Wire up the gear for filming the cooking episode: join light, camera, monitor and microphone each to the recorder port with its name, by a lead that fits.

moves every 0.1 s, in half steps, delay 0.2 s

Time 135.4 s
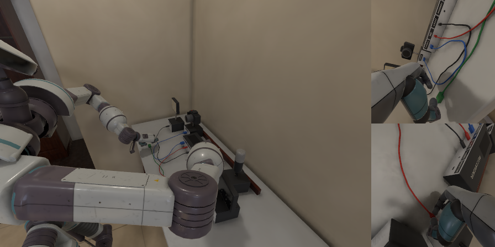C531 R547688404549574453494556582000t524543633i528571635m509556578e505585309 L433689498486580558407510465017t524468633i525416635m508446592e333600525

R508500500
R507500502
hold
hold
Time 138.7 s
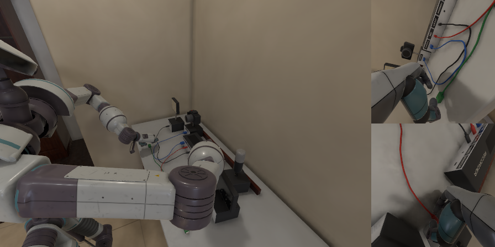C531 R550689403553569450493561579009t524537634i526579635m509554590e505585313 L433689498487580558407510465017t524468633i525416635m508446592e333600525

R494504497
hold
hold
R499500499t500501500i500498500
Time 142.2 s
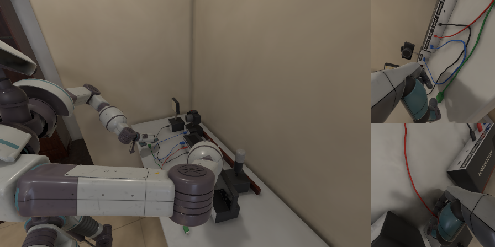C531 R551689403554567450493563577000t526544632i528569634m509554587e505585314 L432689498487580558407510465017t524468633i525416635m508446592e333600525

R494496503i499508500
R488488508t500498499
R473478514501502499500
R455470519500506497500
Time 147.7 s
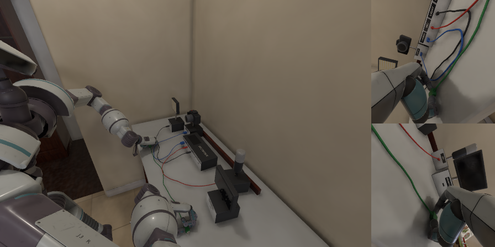C531 R504696346531580449591490540005t523539632i527575635m509554584e491603265 L432697502483581557409510459005t522461632i527425635m509445584e335603525

R503464506493490504500t502511495i502489494m500500496 L519460482501510507500t503489495i502512494
R504470513488482508500t502507497i501492496 L537466466502520511500t502493497i501508496m500500496
R511476520484472512500i501493497m500501498e514458506 L560474447504532516500t502493498m500499497
R514482527481464515500e515452508 L578482434503542521500t502492497e562524500
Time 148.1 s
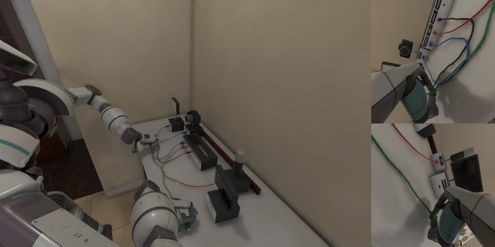C531 R504689347533579448588494546005t523539632i527575635m509554580e492598264 L436689498484579559406506467005t523461632i527425635m509445580e337601525

R514482530481458518500t502508497i502492496m500502499e511450503 L587484426502546523500t502490496i502510495e571522497
R514482530484458518500t502510496i502490495e506450495 L588482424499548520500t502488495i502512494e568516497
R512482527489456518500t502512495i502488494e499450484 L582484421495550518500t502487494i503514493e562510497
R510484526492456518500t502513494i502487493e497454476 L581486423492552515500t502485493i503515492e560504497
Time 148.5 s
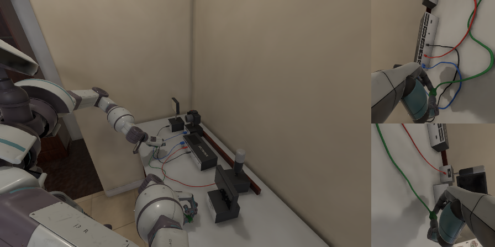C531 R508684354539576448571511569006t523539632i527575635m509556578e495588265 L454684484493576565400492499006t523461632i527425635m509444578e351606524

R510484526496456517500t502515493i503485492e493454469 L582484424491552511500t502483492i503517491e557500497
R513486526501456516500t502517492i503483491e487458463 L582486424488552508500e555498495
R515484525507456513500e482462457 L582486424487552507500e553494495
R513486523511456512500t503518492i504482490e479466454 L582488424486552502500e551492494
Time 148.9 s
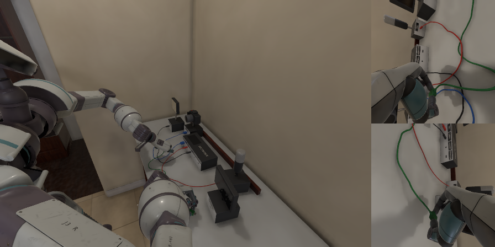C531 R510681360546578458544520587006t523539632i527575635m509556578e494579260 L471681467510579560408483536006t522461632i526425635m509444578e364607523

R511488520514456509500e478472452 L581490425485552498500
R511490520517456506500 L581492425485552495500
R512490522520456504500 L581494428483552491500
R513492520523456501500 L584496428484550488500
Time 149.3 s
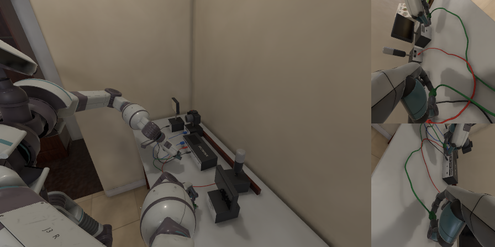C531 R513678366552583481513515598006t523539633i534574635m509556578e490573252 L489679450530584546428488569006t522461632i526425635m509444578e376606521

R513494520523458498500 L581500434486548485500
R516500518523462495500 L577504439488544484500e560482485
R523504517520472495500 L570506460491532487500
R529508514513482496500 L559508481492522491500
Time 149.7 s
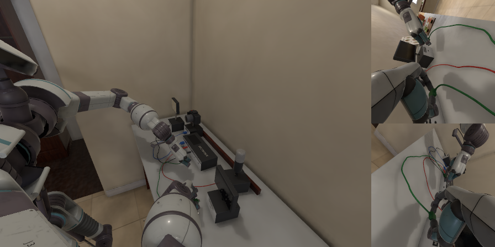C531 R516677372555583509483500599006t523539633i534573635m509556578e486572244 L507678434550583525456500590006t522461632i527425635m509444578e388604518

R529510511507490499500t504519491 L540514499
R522508509t504517492i496485491 L524510508
R510504505t504513494i495488493m500500499 L508506506499500499500t503485493i503515491
Rt503509497i495492496 L503500503t503489496i503512494
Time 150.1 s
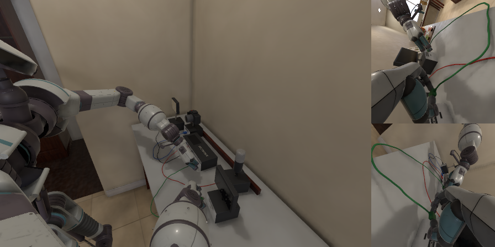C531 R522678374555581519475494597006t524539633i533574635m509556578e486574245 L517680432555582517465505593006t522461632i527425635m509444578e396601516

Rt502508497 Lt502493497i501508496m500499499
Lm500499500
Ri501492496m500500501 Li501507496
Lm500500501
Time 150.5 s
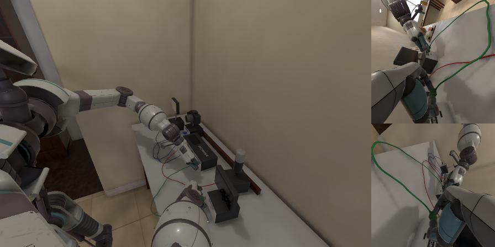C531 R522678374555581519475494597007t525539633i527574635m509556577e486574245 L517680432556581517465505593007t523461632i527425635m509444577e395601516

R501502499 L500502503
R503508494 L497508508497500500500
R508516488501502501500 L495516515493498498500
R511526482503502500500 L493524522490498498500
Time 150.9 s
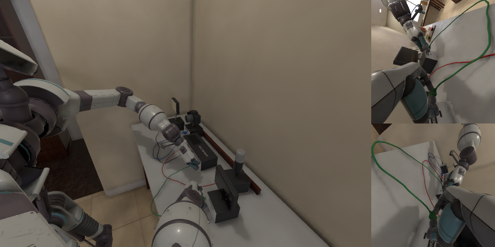C531 R523679374555581519475494597007t525538633i527574635m509556578e486574245 L517680433556581516465506593007t523461632i527425635m509444578e395601516

R514532476503500500500 L495530527487498498500
R515532475504500502500t501510496i502491496 L496532531487496498500
R515528478t501509496i502492496 L496530528487496498500
R512520486 L499520520492498497500
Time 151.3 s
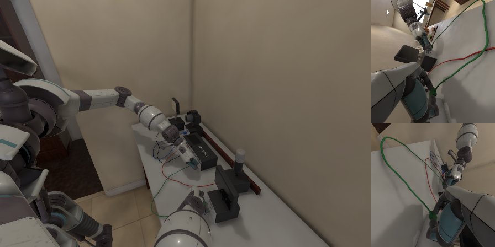C531 R525685370555581521475492597007t525538633i527574635m509556578e483579242 L516686438557582511463514592007t523461632i527425635m509444578e391602517

R510508496501500499500i501492496 L505508512
R507504499
L501502501
hold
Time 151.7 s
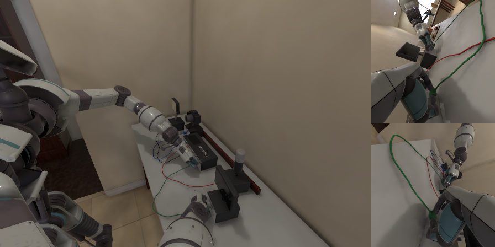C531 R527687368555581521476491597007t525539633i527575635m509556578e482582241 L516689441558581508462518591007t523461632i527425635m509444578e391601518

hold
R499500501500502500500 L501500499504498502500
R500500500501504499500 L503502500508494500500
R503500500 L504502502510492499500
R504500499 L505500506509494498500t501491497i501509496
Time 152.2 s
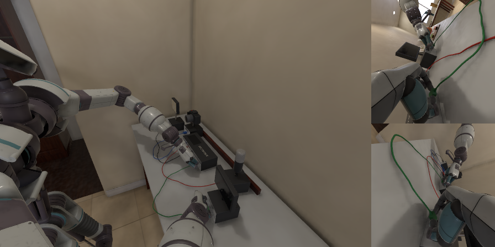C531 R527687368555581521476491597007t525539633i527575635m509556578e482583240 L517689441557581510461516591007t523461632i527425635m509444578e390604517

R508498500 L508496503504496499500t501492497
R507502502 L507502502t501493498i501507497
R507502502t500509496 L507502502
R507500502t500510496i502491496 L507502505t501492497i501508496
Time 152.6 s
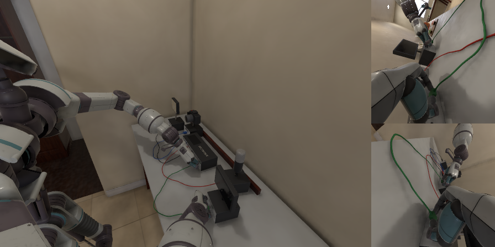C531 R528687368556580521477490597007t525539633i527575635m509556578e482583240 L518689442557581516458512590007t523461632i527425635m509444578e389609516

R507502502t500512495i502489495 Lt501490496i502510495
Rt500513495i502487494 Lt501488495i502512494
Rt501515494i502486493 Lt502486495i503513493
Rt501517493i503484492 Lt502485494i503515492
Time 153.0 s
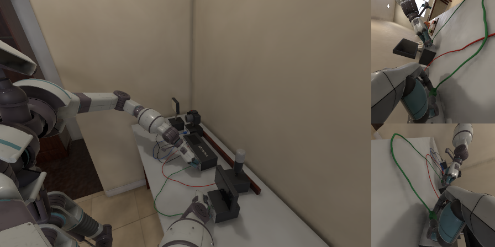C531 R529687368556580521477490597007t524539633i527575635m509556578e482583241 L518689442557580516458512590007t523461632i527425635m509444578e389609516

Rt502519491i504482490 Lt502483493i503517491
L500502500
R504502502 L497500500
R501502504500500500500i496485491 Lt502483492
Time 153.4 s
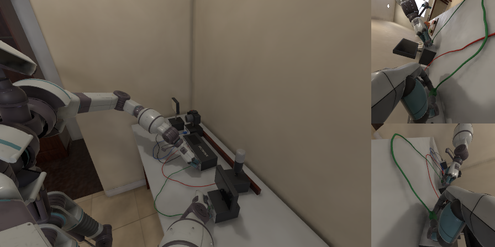C531 R529687368556580521477491597006t524539633i532573635m509556578e482583240 L518689442557580516458512590006t523461632i527425635m509444578e389609516

Lt502487494i503513492
R501500504 L503500500t502491496i502510495m500500499
L504500502t501493497i501508496
L506500503
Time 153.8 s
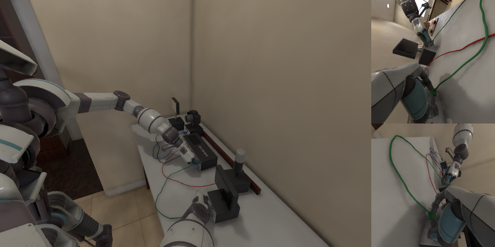C531 R529688368556580521478490597006t523539633i531574635m509556578e482584240 L518689442557580516458512590006t523461632i527425635m509444578e389609516

L507502505t501491496i502509495m500500501
L507502505t501489496i502511494
Lt501487495i502512494
Lt501485494i502514493
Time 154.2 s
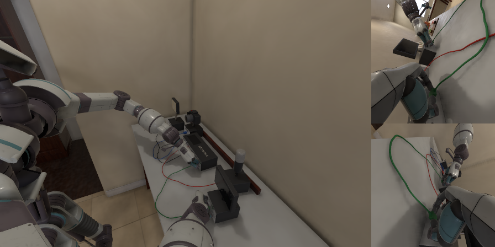C531 R529688368556580521477490597006t523539633i530574635m509556578e482584240 L519689442557580516458512590007t523462632i527426635m509444578e389608516

Lt501483493i503515492
L507502505i503516491
R507500502 L508502506
R510500502 L511504506
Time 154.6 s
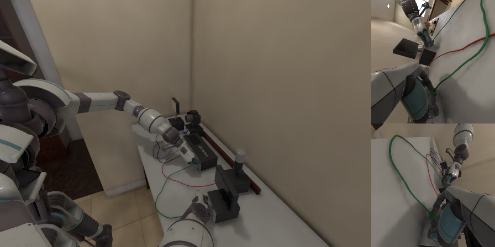C531 R529688368556580521477490597006t523539633i530574635m509556578e482584240 L519689442557580516458512590007t523462632i527426635m509444578e389608516

R513500502t504518491i500483490 L514504509
R514502503 L517504509
R517502504
hold
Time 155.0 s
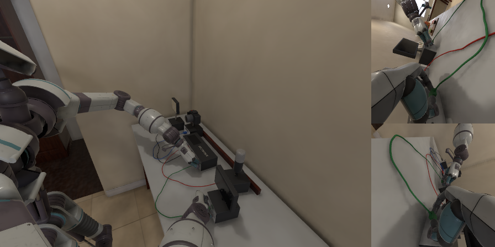C531 R529687368556580521477490597006t524539633i529574635m509556578e482584241 L519689442557580516458512590007t523461632i527426635m509444578e391608516

R515502502
R513504502
hold
hold
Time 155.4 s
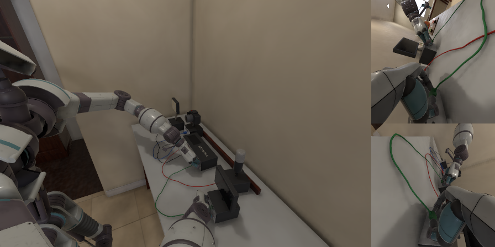C531 R530687368556580521477490597006t525539633i529574635m509556578e482583241 L520689442557580516458512590007t523462632i527426635m509444578e391608516

R504502502t501511496i500489495 L504502502t501489496i502510495
R499500501t500502499i500498499 L500500500t500498499i500502499
R499498501t500499500i501500500 Lt500501500i500499500
Ri501501500
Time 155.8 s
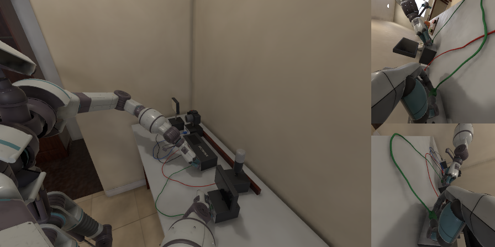C531 R530687368556580521477491597006t524539633i528574636m509556578e482583241 L520689442557580516458512590007t523462632i527426635m509444578e390608516

Rt500499500i500501500 Lt500501500i500499500
Ri500501500 L500500500t500502500i500499500
R494502500499502499500t500496500i500504499 L494502497503500500500t500505500i499496500
R487504498499504496500t500494501i499507499m500499506 L489502494504498499500t500505500i499495499
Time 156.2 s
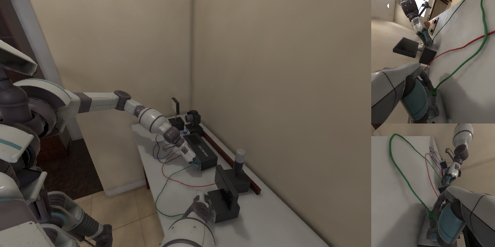C531 R530687368556580521477491597009t525537633i529576636m509556578e482583241 L520689442557580516458512590009t523463632i527424635m509444578e390608516

R478504496499506493500t500496500i498506500m500499507 L481504491509498498500t500502500i499495500m500501503
R472502493498506491500t499500500i498503500m500500507 L475504488510496496500t501499500m500501507
R478500493499506493500t499503499i498500500m500500507 L478502488507496496500t501498501m500500507
R483502496500504494500t500502500m500500506 L483502491506496497500m500500507
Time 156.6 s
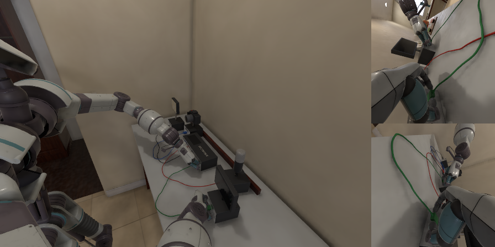C531 R527688368559578518480492598017t524532633i527583635m509555584e479588238 L517689441558579520457508590016t523468632i526418635m509444580e386613515

R493502498499502496500m500499505 Lm500500507
R497502500 L499502499m500501506
hold
Rm500500501
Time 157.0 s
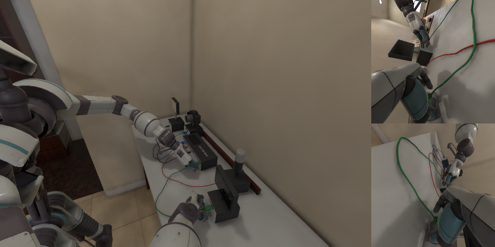C531 R524688367563576516482494598015t524534633i526582635m509555592e478591237 L514690440558577524455506589015t524466633i526418635m509445590e384617515

Rt500501500i500498500 Lt500499500i500502500
R501500499t500505500i501495500 Lt501495500i501505500
R503500497t500508500i501492500 L501500499t500492500i501508500
Rt500510500i501495500 Lt500490500i500505500
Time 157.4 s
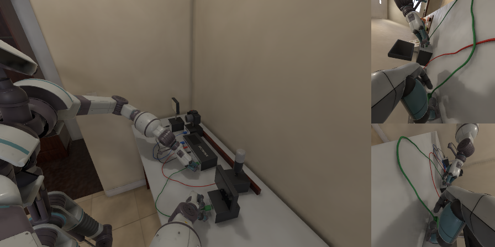C531 R524688367563576516482494598013t524534633i526581635m509554593e478591237 L514690440558577524455506589013t524466633i526419635m509445592e384617515

Ri500495500 Li500505500
Rt500497498i500497498 Lt500505499i500501499
Rt501504495i502490495m500500497 L500500500t501499497i502508497m500500498
Rt502511492i503484491m500499496 Lt502491494i503514494m500501496
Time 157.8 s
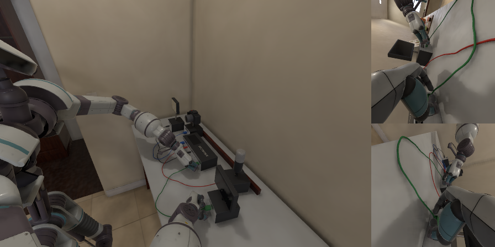C531 R524688366562576516482494598004t524541635i526577636m509554593e477591237 L514690440558578524455506589000t524456634i527426635m509445592e384617515

Rt502516492i503484492m500499496 Lt502484493i503517492
R503500500t502519492i503483492m500500496 L503500500t499503502i498496503m500500503
R506500500i502488495m500500496 L507500502t499500501i498498502m500500502
R510500502t501513495i502489496m500500496 L511500503t500497500i499501501m500499497
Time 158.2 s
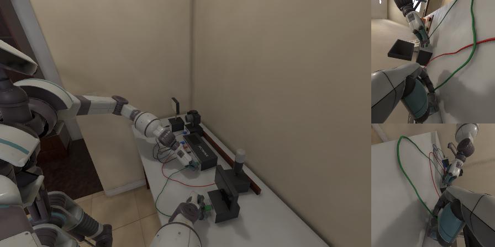C531 R525688367562577516482494598000t525544630i528568632m509554589e478591237 L514690440558578524455506589000t525454630i530436631m509446589e384617515

R514502503t502515493i503487494m500500496 L514502506t500497500i500502500m500500496
R518502505t501514494i502488495m500500496 L514504506t500499501i500500501m500500496
R521502505t501512495i502490496m500500496 L515504508m500500496
R525504504t501509496i502492497m500501497
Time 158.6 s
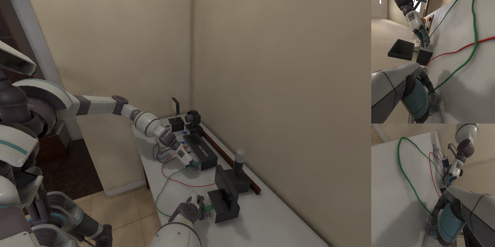C531 R524688367562577516482494598000t525544632i528567633m509554583e478591237 L515690440559577524455506589000t525456632i528434634m509446588e385616514

R525504504t500507498i501494498m500501498 Lm500500499
Rt499505499i500495498m500501498 L513504505500500500500t499500501i500500501m500500502
R520504504t498503500i499496499m500501499 Li500499501m500500503
Rt499502500i500498499e507492507 Lm500500503
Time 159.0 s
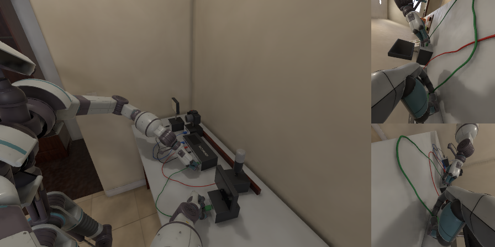C531 R526688367562577516482494598000t526545631i529567634m509555580e478590238 L516690440559577524455506589000t526456632i528433634m509446585e386616514

Rt499501500i500499500m500500501 Lm500500503
Rm500500503
Rt499500501i500500501m500499504 Li499499501m500500502
R508502500t499497501i499504501m500499505 L504504502t498503501i499495501m500500502
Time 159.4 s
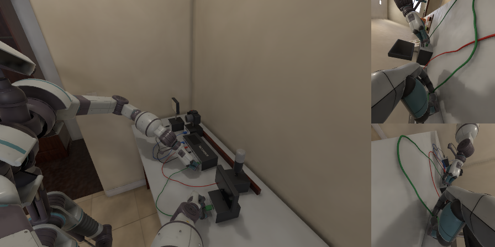C531 R526688367562576516482494598000t526544632i528567634m509555579e479590238 L516690440559577524455506589000t526456632i528433635m509446588e386616514

R503502500t499491502i498513502m500500507 L500504500t498509502i498487501m500500503
R500502500t498488503i497517501m500500508 Lt499512502i498483501
R500500500t499490500i498517501m499500507 L500502500t499511502i498486500m499500502
R497494500t499491501m499500505 L497492500t499510502
